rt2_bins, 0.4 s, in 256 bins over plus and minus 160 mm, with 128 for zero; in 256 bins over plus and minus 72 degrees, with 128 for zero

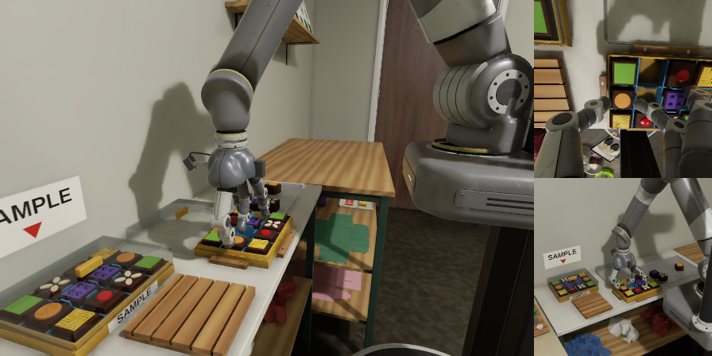R 488 140 59, 1 -3 -100, 1 -100 3, 39, tips 0 -32 176, 30 105 171, 0 30 178, -30 105 171. Camera 241 657 336, 31 -91 -28, -95 -32 0

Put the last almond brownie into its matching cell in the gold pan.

0 128 111 144 128 128 128 167 128 124 128 128 141 119 128 132 128 128 142 119
